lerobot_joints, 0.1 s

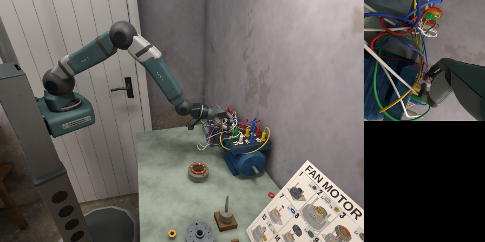R joints 44 54 96 -43 -71, 560 -519 177, 12 -90 -42, 99 9 8, 0, tips 15 37 106, 19 57 107, 7 45 62. Torso joints 755. Base. Camera -112 -967 657, 56 67 -49, 75 -66 -3
{"j1.pos": 43.9, "j2.pos": 53.9, "j3.pos": 96.1, "j4.pos": -43.4, "j5.pos": -70.7, "grip.pos": 0, "thumb_x.pos": 15.4, "thumb_y.pos": 37.3, "thumb_z.pos": 105.7, "index_x.pos": 18.7, "index_y.pos": 57.5, "index_z.pos": 107.3, "middle_x.pos": 6.5, "middle_y.pos": 44.8, "middle_z.pos": 62.5, "t1.pos": 754.5, "forward.pos": 0.0, "left.pos": 0.0, "turn_left.pos": 0.0}

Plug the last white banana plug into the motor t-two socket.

{"j1.pos": 44.0, "j2.pos": 55.1, "j3.pos": 95.1, "j4.pos": -42.7, "j5.pos": -70.8, "grip.pos": 0, "thumb_x.pos": 20.3, "thumb_y.pos": 58.1, "thumb_z.pos": 92.0, "index_x.pos": 22.6, "index_y.pos": 38.3, "index_z.pos": 95.1, "middle_x.pos": 6.5, "middle_y.pos": 44.9, "middle_z.pos": 63.2, "t1.pos": 753.9, "forward.pos": 0.0, "left.pos": 0.0, "turn_left.pos": 0.0}
